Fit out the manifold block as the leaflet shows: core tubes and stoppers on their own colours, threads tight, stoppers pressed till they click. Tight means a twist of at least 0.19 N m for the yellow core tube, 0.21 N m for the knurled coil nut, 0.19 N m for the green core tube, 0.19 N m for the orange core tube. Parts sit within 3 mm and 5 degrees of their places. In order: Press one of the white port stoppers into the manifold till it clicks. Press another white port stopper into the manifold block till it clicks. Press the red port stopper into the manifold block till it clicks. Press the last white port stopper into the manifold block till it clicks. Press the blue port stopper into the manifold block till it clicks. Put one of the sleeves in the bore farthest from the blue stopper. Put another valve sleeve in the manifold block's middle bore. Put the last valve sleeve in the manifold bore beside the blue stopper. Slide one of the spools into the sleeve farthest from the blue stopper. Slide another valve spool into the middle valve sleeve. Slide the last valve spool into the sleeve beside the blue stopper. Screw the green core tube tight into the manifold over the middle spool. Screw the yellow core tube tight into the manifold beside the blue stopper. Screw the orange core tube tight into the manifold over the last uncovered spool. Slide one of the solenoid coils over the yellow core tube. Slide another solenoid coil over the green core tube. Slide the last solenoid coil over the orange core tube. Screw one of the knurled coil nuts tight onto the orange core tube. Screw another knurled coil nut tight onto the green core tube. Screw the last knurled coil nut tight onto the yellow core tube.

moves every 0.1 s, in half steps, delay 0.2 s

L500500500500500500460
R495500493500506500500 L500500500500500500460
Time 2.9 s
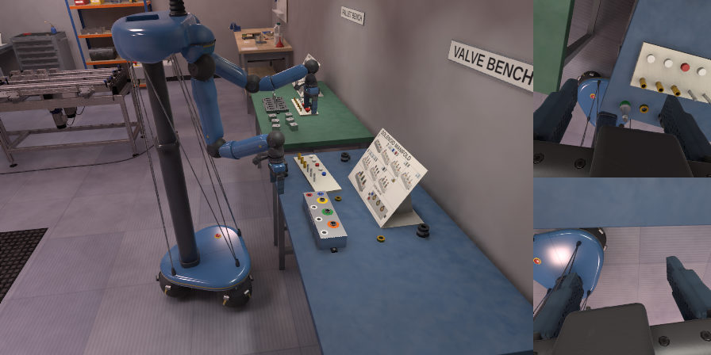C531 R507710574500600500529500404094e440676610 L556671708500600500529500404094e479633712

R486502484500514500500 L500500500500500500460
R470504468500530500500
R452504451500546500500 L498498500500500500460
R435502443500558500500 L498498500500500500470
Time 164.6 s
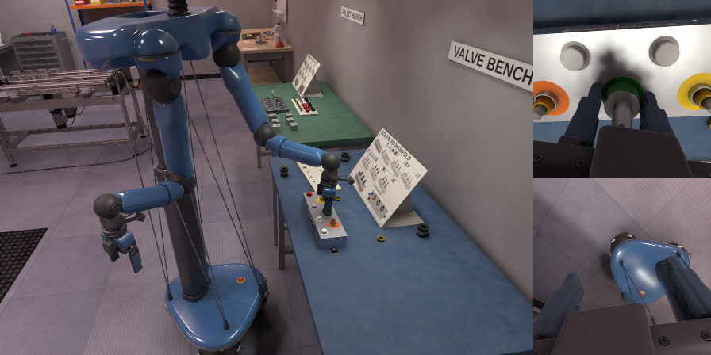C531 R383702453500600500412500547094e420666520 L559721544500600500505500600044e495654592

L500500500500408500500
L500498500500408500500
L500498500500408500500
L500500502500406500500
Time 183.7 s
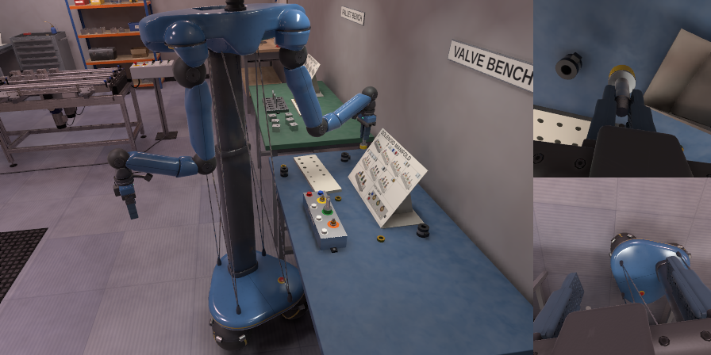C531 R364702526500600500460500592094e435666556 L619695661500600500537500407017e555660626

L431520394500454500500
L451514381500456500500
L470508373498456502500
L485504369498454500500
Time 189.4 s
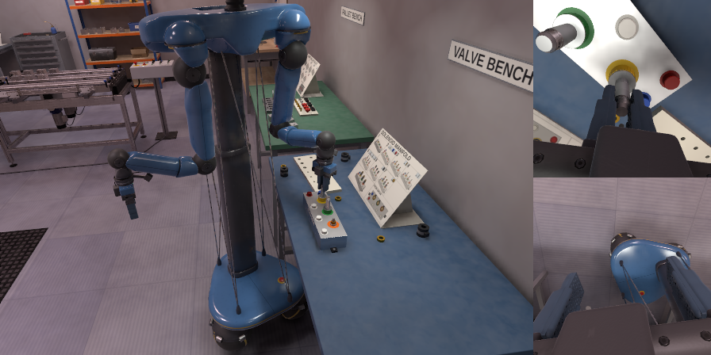C531 R364702526500600500460500592094e435666556 L557708566500600500439500579017e512663630

L501500496498604500500
L500500498500604500500
L500500498500604500500
L500500498500596500500
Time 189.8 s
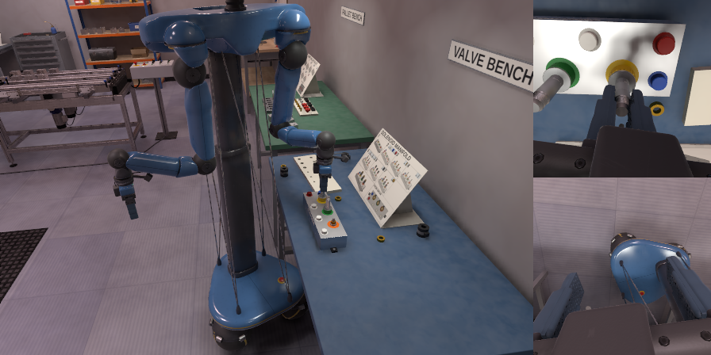C531 R364702526500600500460500592094e435666556 L557708566500600500512500599017e512663630

L500500498500558500500
L500500498500520500500
hold
hold
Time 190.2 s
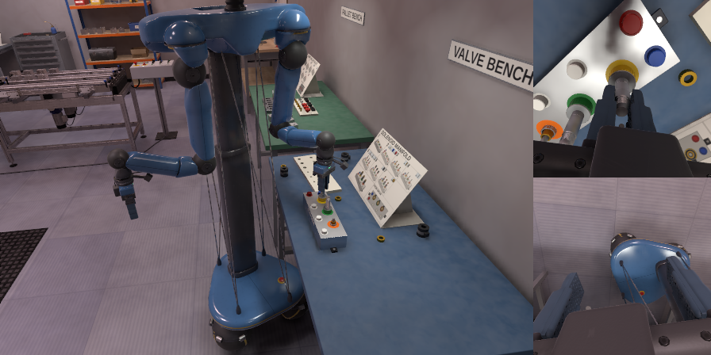C531 R364702526500600500460500592094e435666556 L557708565500600500570500572017e512663630

L500500498500500500527
hold
hold
hold
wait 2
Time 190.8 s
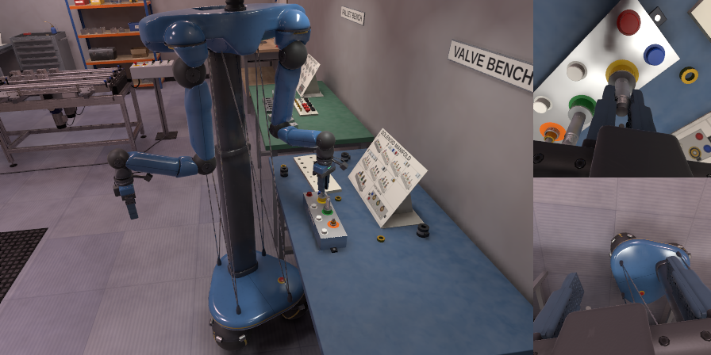C531 R364702526500600500460500592094e435666556 L557708565500600500571500571022e512663630

L500500502500492500500
L500502502500456500500
L500504500500418500500
L500506500500402500500
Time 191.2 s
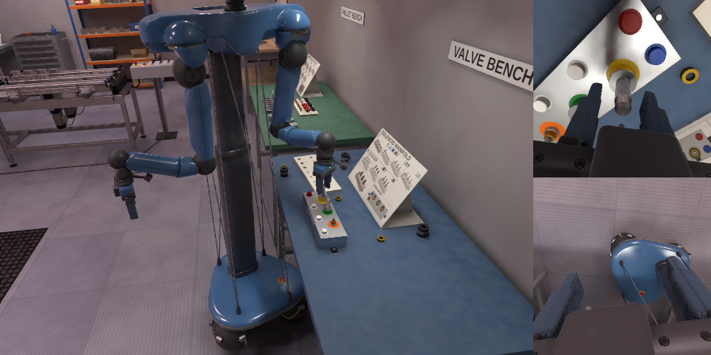C531 R364702526500600500460500592094e435666556 L557708565500600500569500572044e512663630

L500508500500398500500
L500508500500396500500
L500510500500398500500
L500510500500398500500
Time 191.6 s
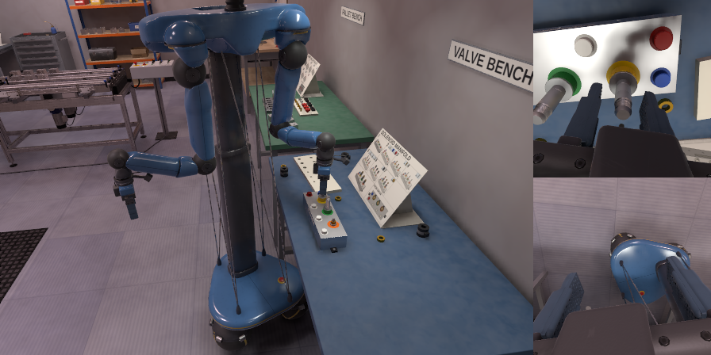C531 R364702526500600500460500592094e435666556 L557709565500600500507500600044e512663630

L500510502500398500500
L500510502500398500500
L500510500500398500500
L500510500500398500500
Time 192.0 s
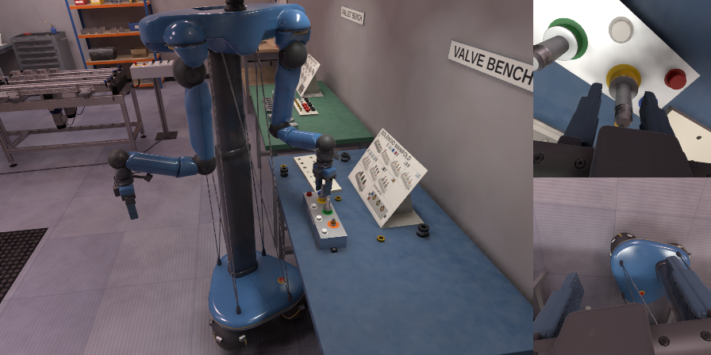C531 R364702526500600500460500592094e435666556 L557712565500600500434500575044e512663631

L500510500500398500500
L500510500500398500500
L500510500500396500500
L500510500500396500500
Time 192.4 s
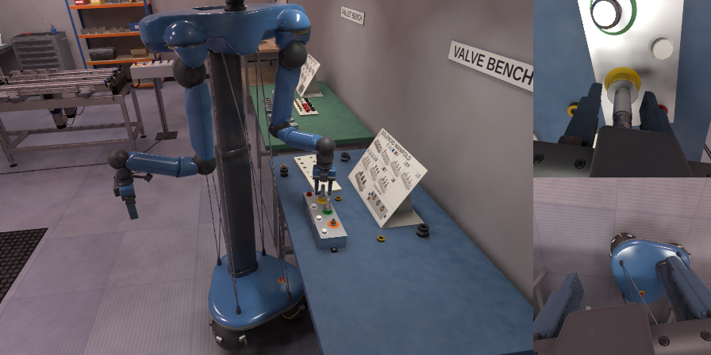C531 R364702526500600500460500592094e435666556 L557714565500600500400500507044e512663631

L500510500500398500500
L500510500500398500500
L500510500500398500500
L500510500500398500500
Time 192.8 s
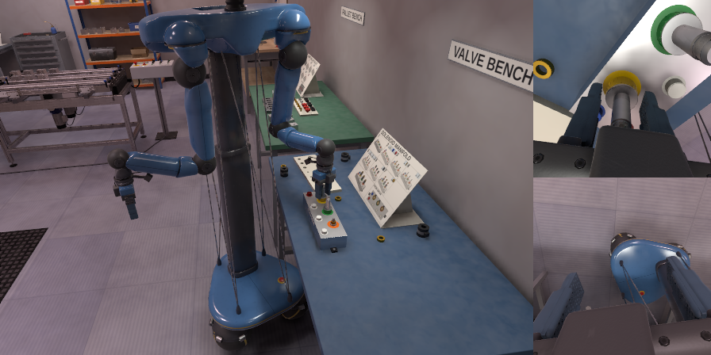C531 R364702526500600500460500592094e435666556 L557716565500600500425500434044e512663631

L500510500500398500500
L500510500500398500500
L500508500500398500500
L498506500500398500500
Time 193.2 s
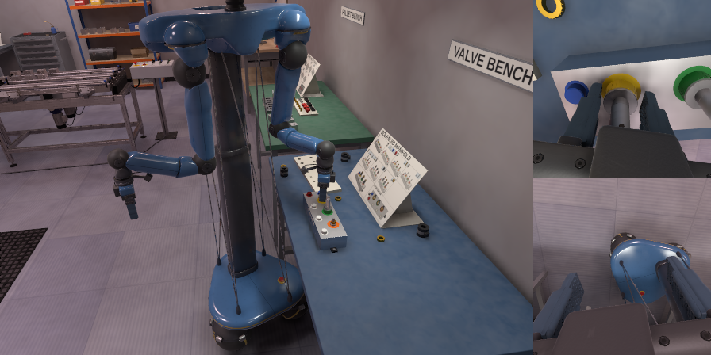C531 R364702526500600500460500592094e435666556 L557719565500600500493500400044e512663631

L498504500500404500500
L500502500500440500500
hold
hold
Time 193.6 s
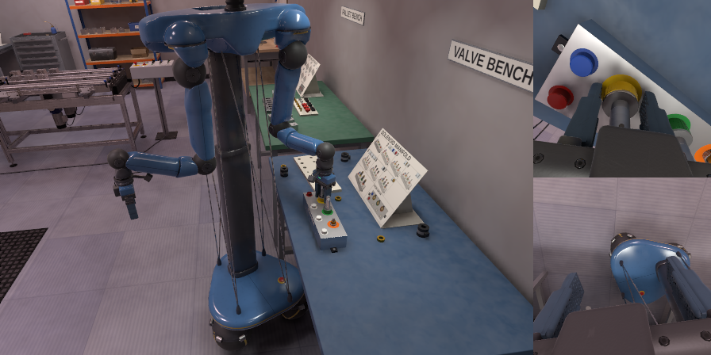C531 R364702526500600500460500592094e435666556 L557720565499600500564501423044e512663631

hold
L500498500500500500460
L500498500500500500460
L500500500500500500460
hold
L500500500500500500460
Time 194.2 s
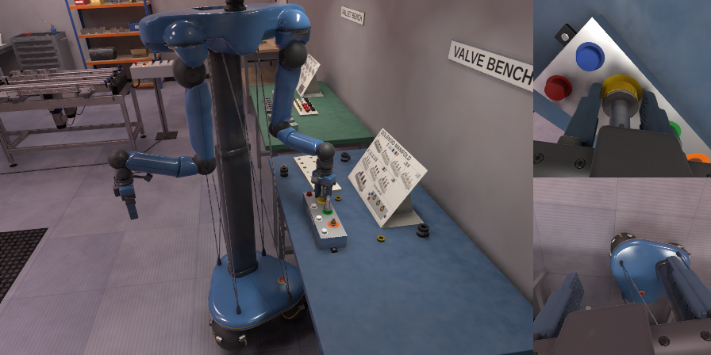C531 R364702526500600500460500592094e435666556 L557720565499600500571501429044e512663631

hold
L502500498500524500500
L502500498498564500500
L502500498498594500500
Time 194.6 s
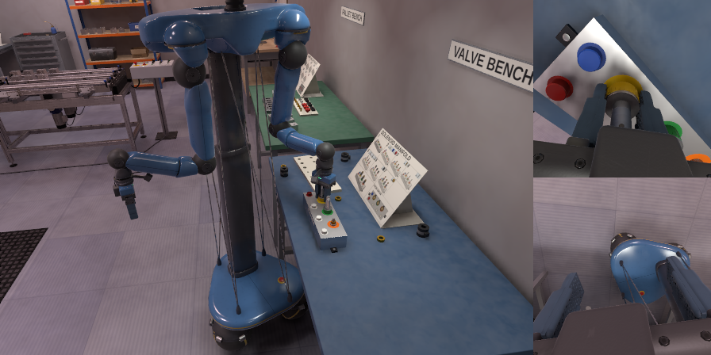C531 R364702526500600500460500592094e435666556 L557720566499600500571501429035e512663631

L502500498500602498500
L502500498500604498500
L502498498500604500500
L502498498500604500500
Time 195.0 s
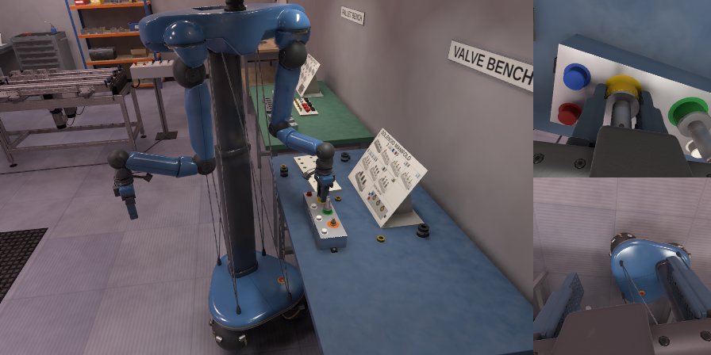C531 R364702526500600500460500592094e435666556 L557720566499600500526500404035e512663631

L502498496500604500500
L502498496500604500500
L502498498500604500500
L502498498500604500500
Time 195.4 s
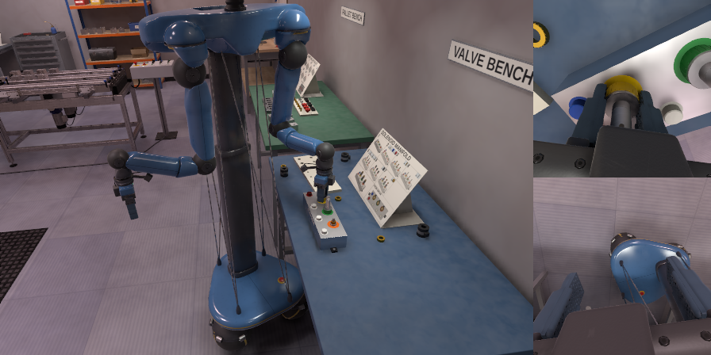C531 R364702526500600500460500592094e435666556 L557721566500600501442500418035e512663631

L502498498500604500500
L502498496500604500500
L502498496500604500500
L502498496498604500500
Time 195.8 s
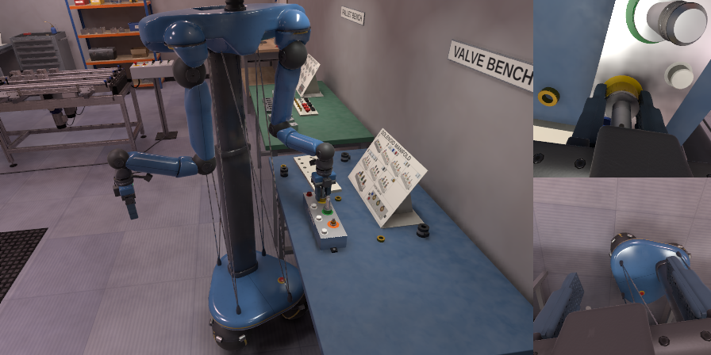C531 R364702526500600500460500592094e435666556 L557721566500600501401500483035e512663631

L502498496498604500500
L502498498500604500500
L502498498500604500500
L502498496500602500500
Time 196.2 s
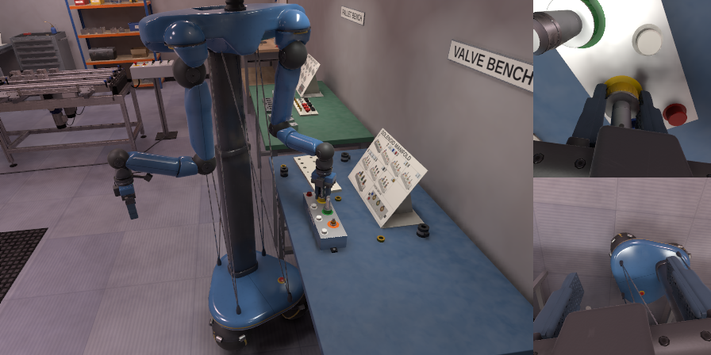C531 R364702526500600500460500592094e435666556 L557721566500600500418500558035e512663631

L502498496500602500500
L502498496500604500500
L502498496500604500500
L502498496500604500500
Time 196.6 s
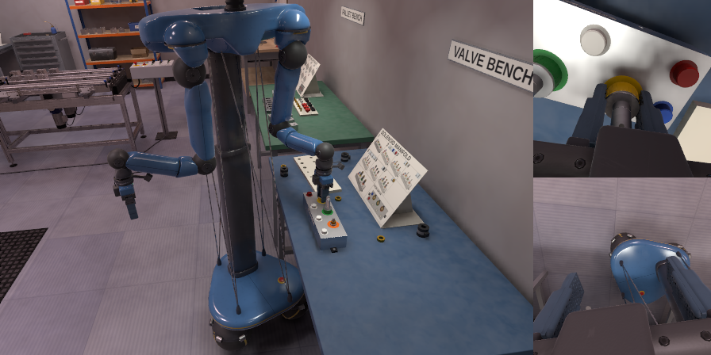C531 R364702526500600500460500592094e435666556 L557721566500600500482500598035e512663631

L502498498500604500500
L502498498500580500500
L502498496500540500500
hold
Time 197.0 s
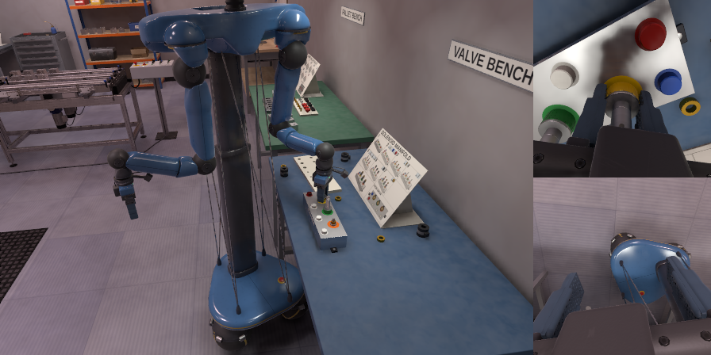C531 R364702526500600500460500592094e435666556 L557721566500600500557500582035e512663631

hold
L502498496498500500514
L502498496498500500509
hold
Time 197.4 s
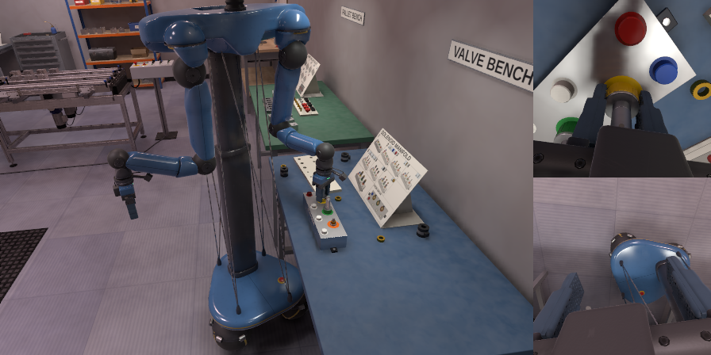C531 R364702526500600500460500592094e435666556 L557721566500600500571500571035e512663631

hold
L500498500
hold
L498500502500492500500
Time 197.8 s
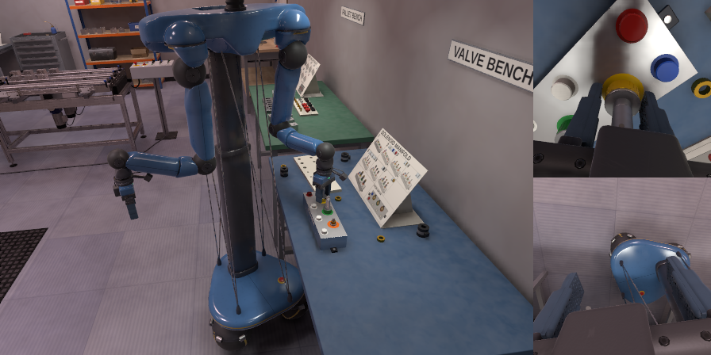C531 R364702526500600500460500592094e435666556 L557720565500600499571500571044e512663631

L498500502500454500500
L500500500500414500500
L502500500500396500500
L500500500500392500500
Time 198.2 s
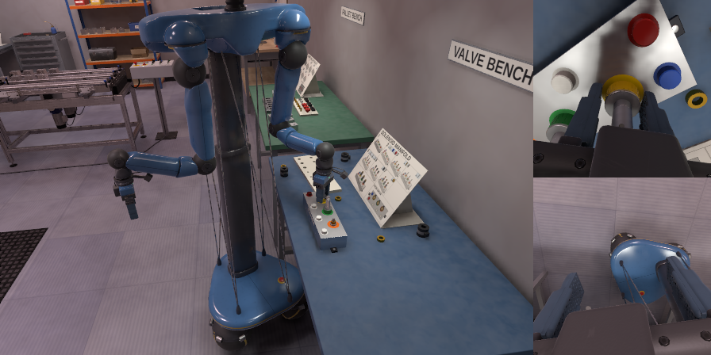C531 R364702526500600500460500592094e435666556 L557720565500600499551500586044e512662631

L500500500500392500500
L500500500500392500500
L500498500500392500500
L500498500500390500500
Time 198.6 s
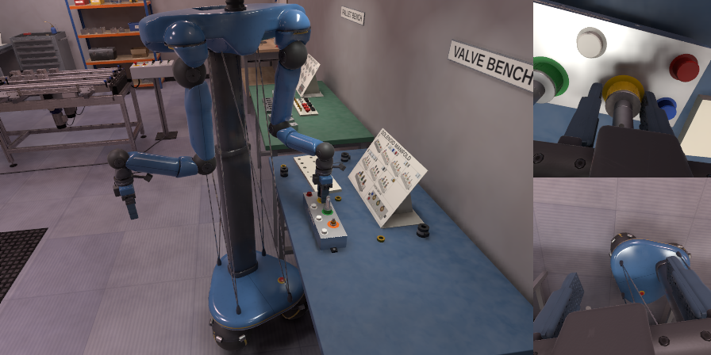C531 R364702526500600500460500592094e435666556 L557721565501600500472501596044e512662632

L500500500500390500500
L500500500500392502500
L500500500500392502500
L500500500500392500500
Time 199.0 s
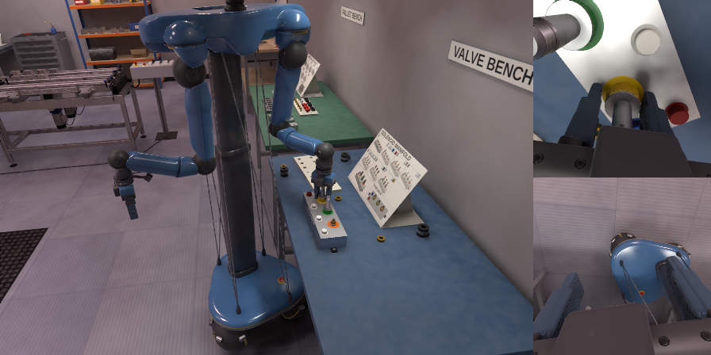C531 R364702526500600500460500592094e435666556 L557720565501600500410500544044e512663631

L500500500500392500500
L500500500500392500500
L500500500500392500500
L500498500500392500500
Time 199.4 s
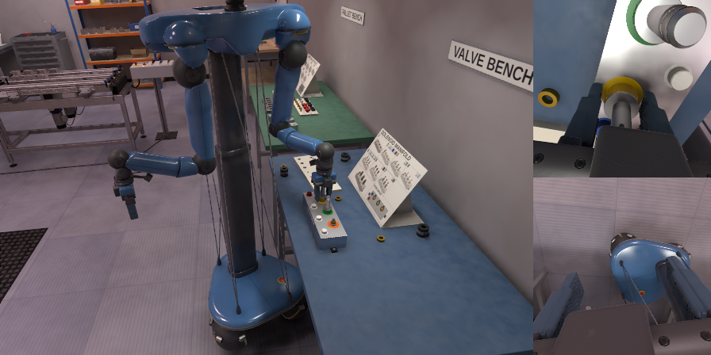C531 R364702526500600500460500592094e435666556 L557721565500600500407500463044e512663631

L500498500500392500500
L500500500500392500500
L500500500500392500500
L500500500500392500500
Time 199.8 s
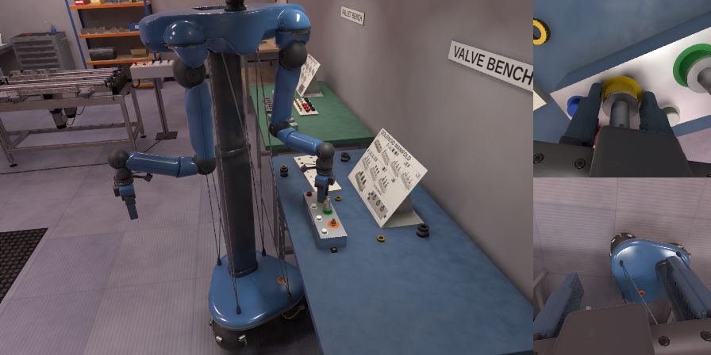C531 R364702526500600500460500592094e435666556 L557720565500600500464500407044e512663631

L500500500500392500500
L500500500500396500500
L500500500498422500500
L500500500498450500500
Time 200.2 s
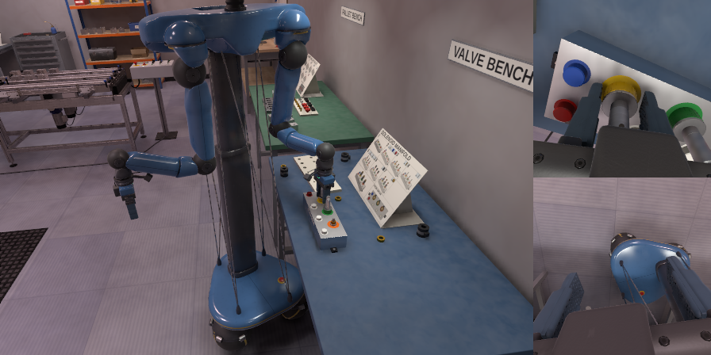C531 R364702526500600500460500592094e435666556 L557721565500600500544500410044e512663631

L500500500500476500500
L500500500
hold
L500500500500500500500
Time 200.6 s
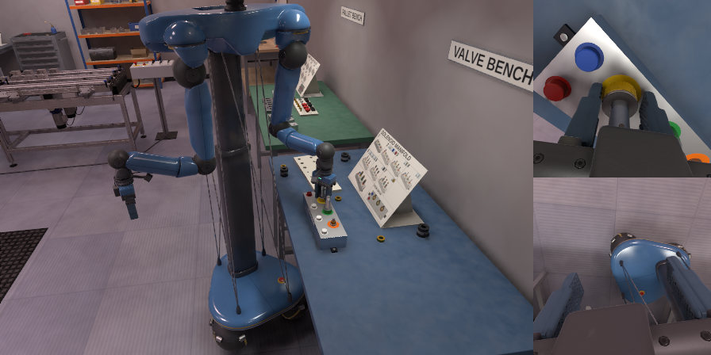C531 R364702526500600500460500592094e435666556 L557721565500600500571500429044e512663631

hold
L500500500500500500460
L500500500500500500460
L500500500500500500460
hold
L500500500500500500462
hold
L502498498500508500500
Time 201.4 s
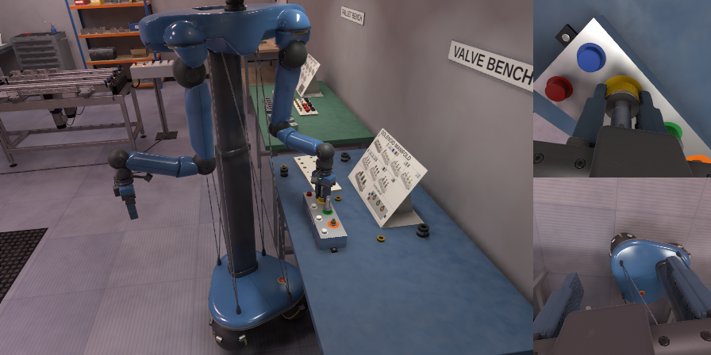C531 R364702526500600500460500592094e435666556 L557721566500600500571500429035e512663631

L502498498500544500500
L502498498498582500500
L502498498498600500500
L502498498500604500500
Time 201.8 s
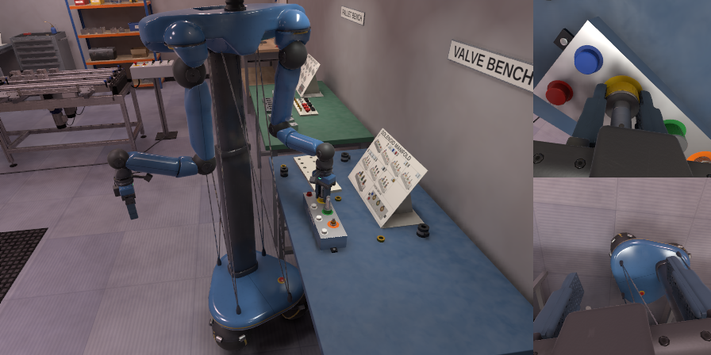C531 R364702526500600500460500592094e435666556 L557721566499600500566501425035e512663631

L502498498500604500500
L502498498500604500500
L502498496500604500500
L502498496500604500500
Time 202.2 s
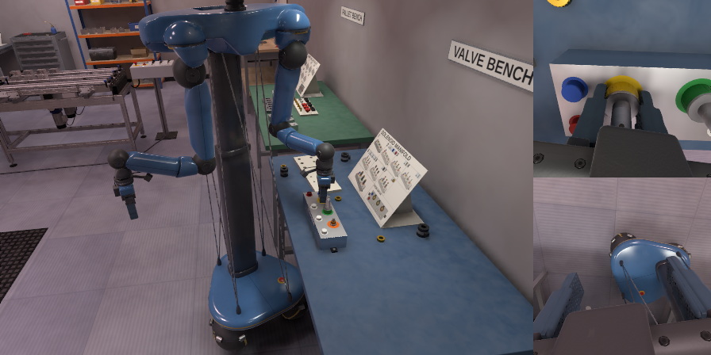C531 R364702526500600500460500592094e435666556 L557721566500600500488500401035e512663631

L502498496500604500500
L502498496500604500500
L502498496500604500500
L502498496500604500500
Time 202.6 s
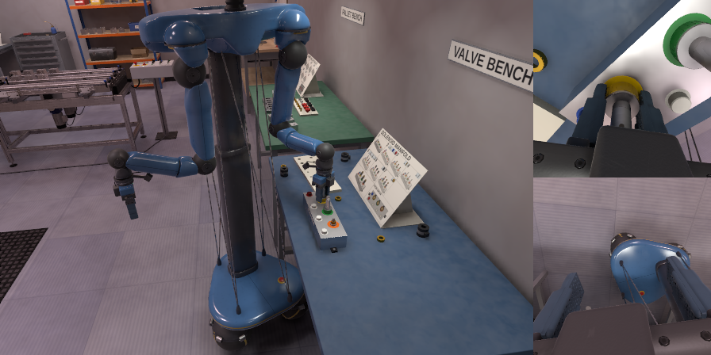C531 R364702526500600500460500592094e435666556 L557721566500600501421500438035e512663631

L502498496500604500500
L502498496500604500500
L501498496500604500500
L501498496500604500500
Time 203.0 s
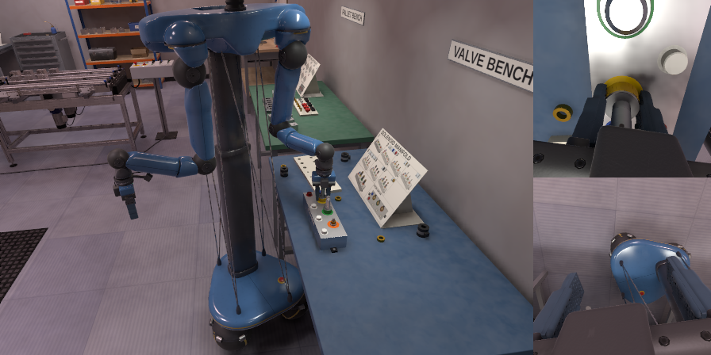C531 R364702526500600500460500592094e435666556 L557721566500600501401500512035e512663631

L501498496500604502500
L501498496500604502500
L501498496500604500500
L501498496500604500500
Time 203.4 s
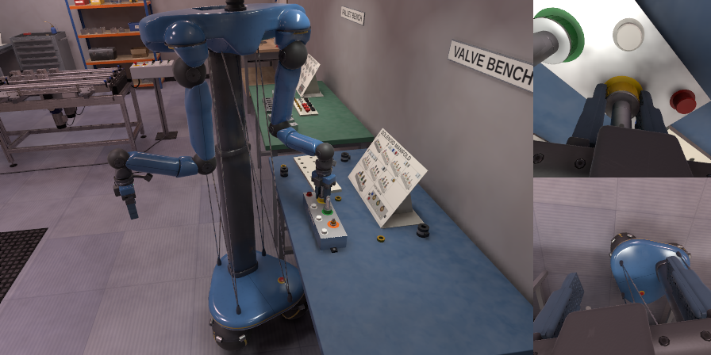C531 R364702526500600500460500592094e435666556 L557721566500600500438500579035e512663631

L501496496500604500500
L501496496500604500500
L500496498500604500500
L500496498500596500500
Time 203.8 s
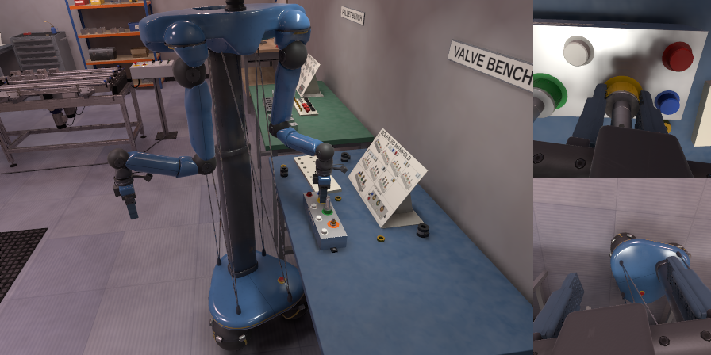C531 R364702526500600500460500592094e435666556 L557721566500600500512500599035e512663632

L500496498500560500500
L500496498500522500500
hold
hold
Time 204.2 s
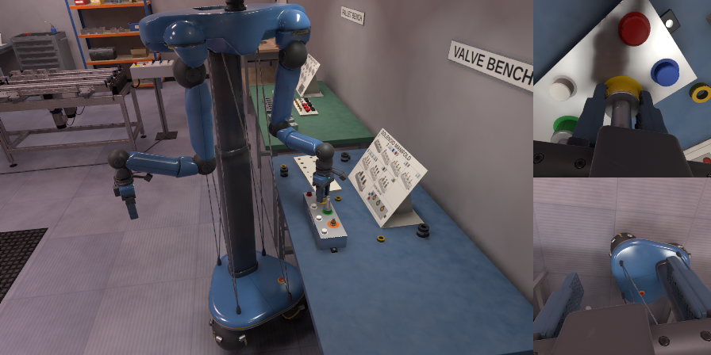C531 R364702526500600500460500592094e435666556 L557721566500600500569500572035e511662632

L500496498500500500514
L500496498500500500509
hold
hold
L500500500500492500500
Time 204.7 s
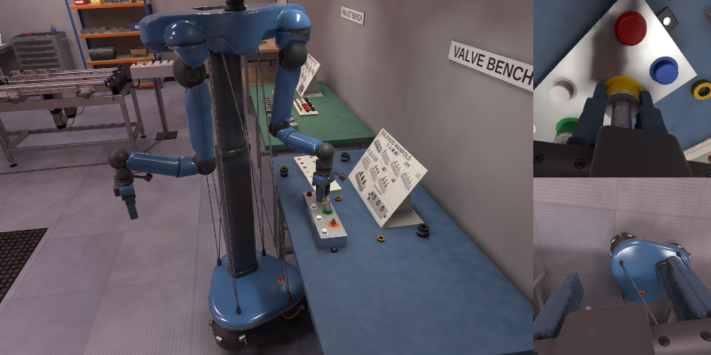C531 R364702526500600500460500592094e435666556 L557721565500600500571500570037e512662632

L500500500500458500500
L500500502500420500500
L500500502500404500500
L500500500500402500500
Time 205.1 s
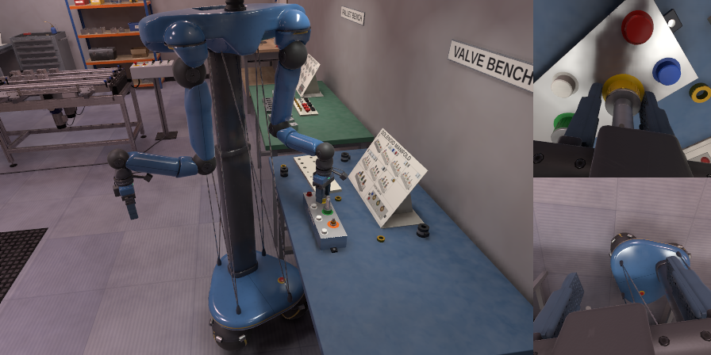C531 R364702526500600500460500592094e435666556 L557721565500600500560500580044e512663631

L500500500500402500500
L500500500500402500500
L500500500500402500500
L500500500500402500500
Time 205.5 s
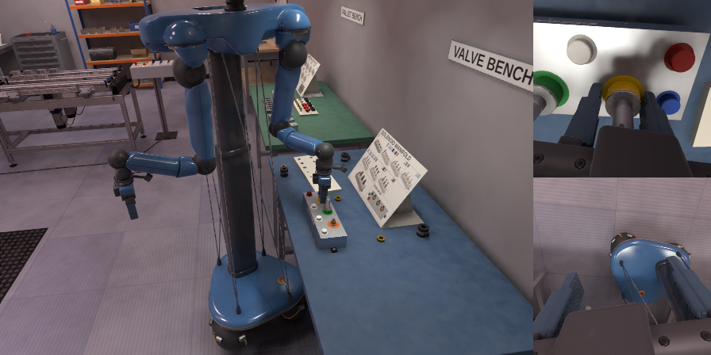C531 R364702526500600500460500592094e435666556 L557721565501600500491500600044e512663631

L500500500500400500500
L500498500500402500500
L500498500500402500500
L500500500500402500500
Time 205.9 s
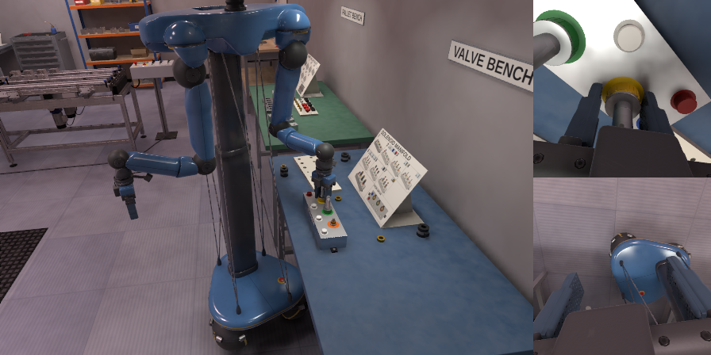C531 R364702526500600500460500592094e435666556 L557721565501600500431500573044e512663631

L500500500500402500500
L500500500500400500500
L500500500500400500500
L500500500500402500500
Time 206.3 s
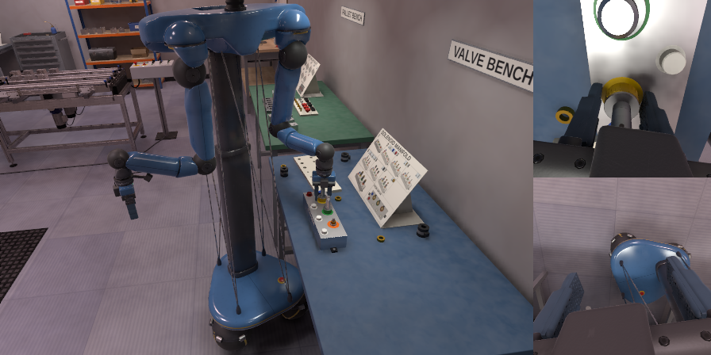C531 R364702526500600500460500592094e435666556 L557721565500600501400500497044e512663631

L500500500498402500500
L500500500498402500500
L500498500500402500500
L500498500500406500500
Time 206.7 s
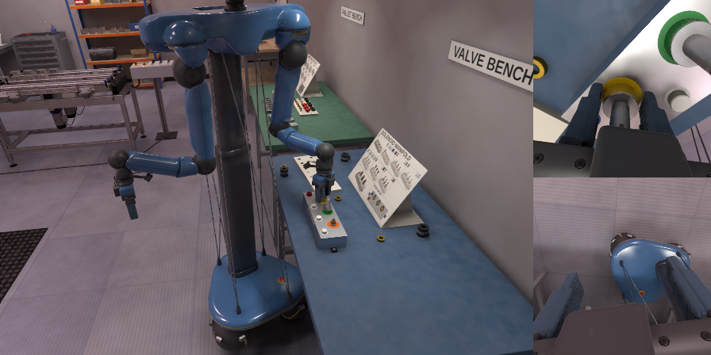C531 R364702526500600500460500592094e435666556 L557721565500600500430500429044e512663631

L500500500500426500500
L500502500500452500500
L500502500500478500500
L500500500500494500500
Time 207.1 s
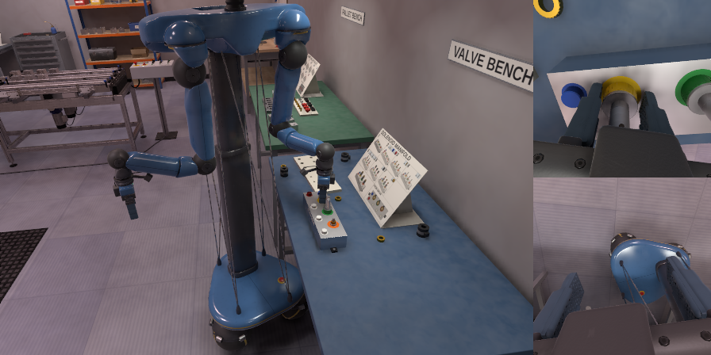C531 R364702526500600500460500592094e435666556 L557721565500600500490500401044e512663631

hold
hold
L500500500500500500460
L500500500500500500460
L500500500500500500460
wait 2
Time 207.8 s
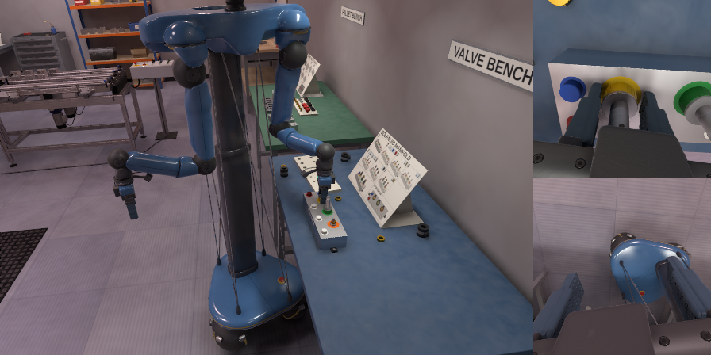C531 R364702526500600500460500592094e435666556 L557721565500600500500500400044e512663631

L500500498498500500464
hold
hold
L500498498500524500500
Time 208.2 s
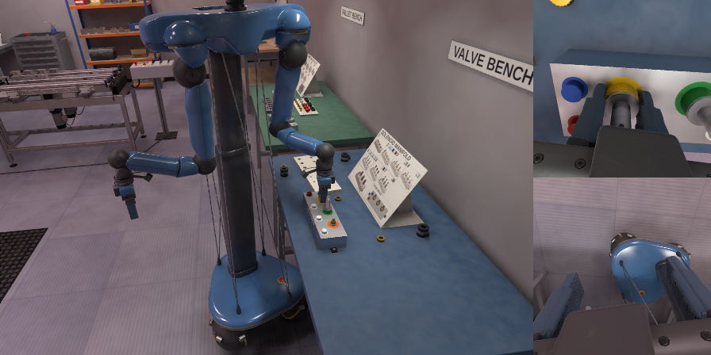C531 R364702526500600500460500592094e435666556 L557721566500600501500501400036e512663631

L500498498500564500500
L500498498500592502500
L500498498500600502500
L500498498500600500500
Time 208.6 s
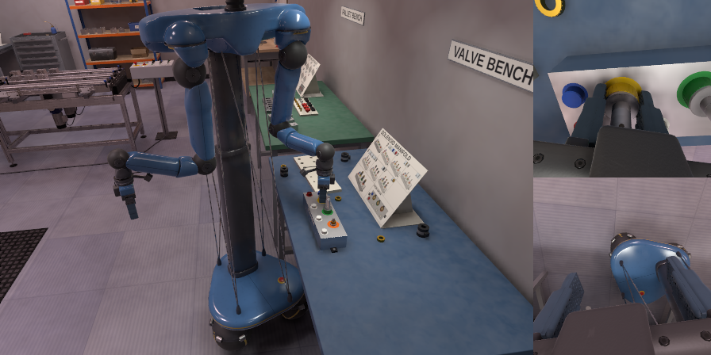C531 R364702526500600500460500592094e435666556 L557721566500600500478500402035e512663631

L500498498498602500500
L500498498498602500500
L500498498500600500500
L500498498500600500500
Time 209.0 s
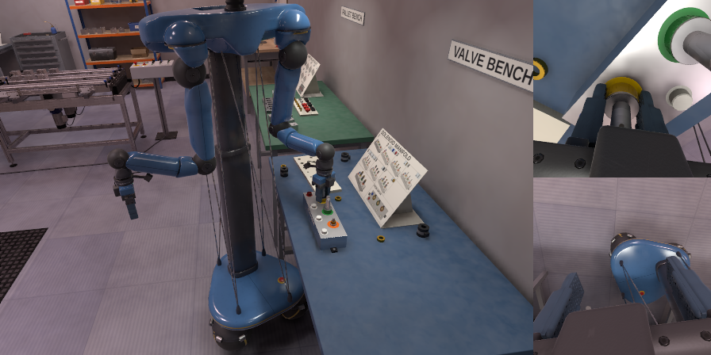C531 R364702526500600500460500592094e435666556 L557721565500600501416500446036e512663631

L500498498500600500500
L502498498500602500500
L502498498500602500500
L502498498500600500500
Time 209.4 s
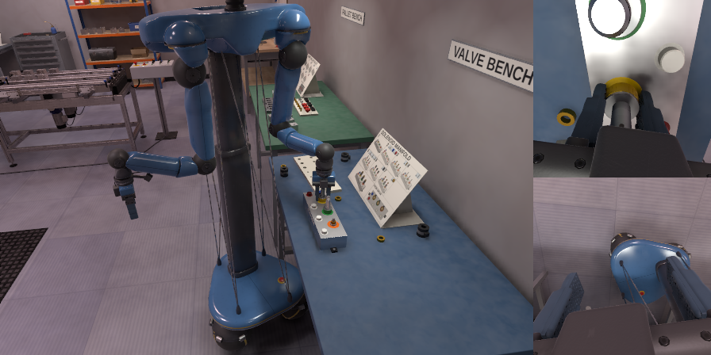C531 R364702526500600500460500592094e435666556 L557721565500600501402500519035e512663631

L502498498500600500500
L502498498500600500500
L502498498500600500500
L502498498500600500500
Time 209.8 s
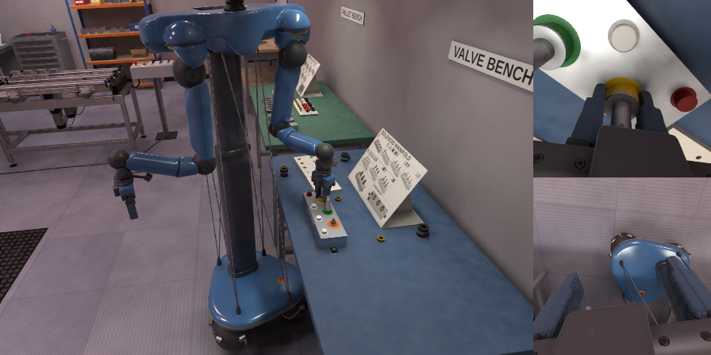C531 R364702526500600500460500592094e435666556 L557721565500600500443500582035e512663631

L502498498500602500500
L502498496500578500500
L502498496500536500500
L502498498500510500500
